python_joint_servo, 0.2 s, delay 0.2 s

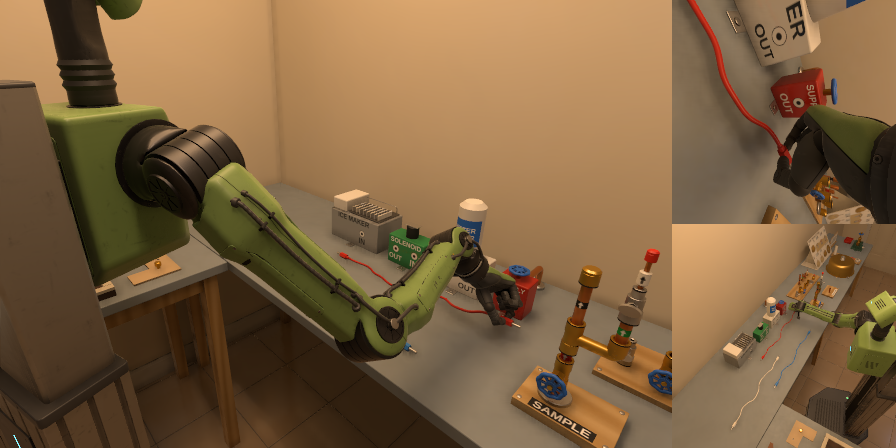R joints 17 40 83 -75 -1, 499 -560 41, -28 -57 -77, 95 -30 -12, 3, tips 17 33 107, 18 58 108, 6 45 63, -10 43 56. Torso joints 662. Base. Camera -266 -587 567, 79 47 -40, 51 -86 0
arm.servo_j([0.288, 0.696, 1.443, -1.308, -0.021])
arm.gripper.move(0.003)
arm.move_thumb(0.017, 0.033, 0.107)
arm.move_index(0.018, 0.058, 0.108)
arm.move_middle(0.006, 0.045, 0.063)
arm.move_ring(-0.010, 0.043, 0.056)
torso.move(0.662)
base.move(0.000, 0.000, 0.000)

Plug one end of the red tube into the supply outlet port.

arm.servo_j([0.317, 0.678, 1.449, -1.351, -0.318])
arm.gripper.move(0.000)
arm.move_thumb(0.018, 0.040, 0.103)
arm.move_index(0.019, 0.052, 0.105)
arm.move_middle(0.007, 0.044, 0.063)
